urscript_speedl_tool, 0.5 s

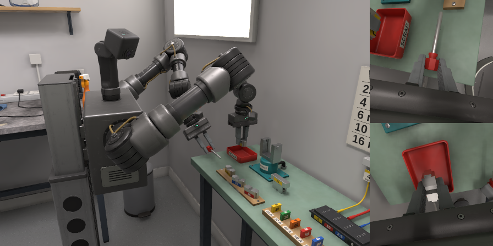R 229 443 1038, 0 100 0, -93 0 -38, 20. L 97 477 1038, 52 76 -40, -85 39 -36, 22. Base. Camera 1363, 0 33 94, 100 1 0

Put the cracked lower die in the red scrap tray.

speedl(in_tool([-0.004, 0.000, 0.086, 0.00, 0.00, -0.01]), a=5) # right
rq_move(252) # right
speedl(in_tool([0.000, 0.000, 0.000, 0.00, 0.00, 0.00]), a=5) # left
rq_move(255) # left
set_base([0.000, 0.000, 0.000])
